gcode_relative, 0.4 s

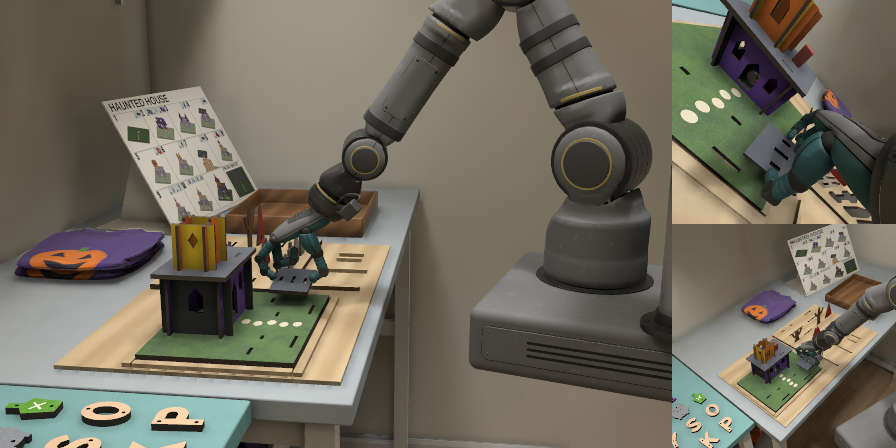R 474 77 45, 0 0 -100, 96 29 0, 32, tips 13 8 93, 13 69 92, 5 38 55. Base. Camera -94 1107 415, 42 -88 -23, -90 -43 -1

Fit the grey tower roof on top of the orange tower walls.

G91 G1 X0.5 Y-0.2 Z70.6 A0.0 B0.0 C0.0 S17.4
M100 (thumb) 0.0 2.0 -0.1
M100 (index) 0.1 -2.0 0.0
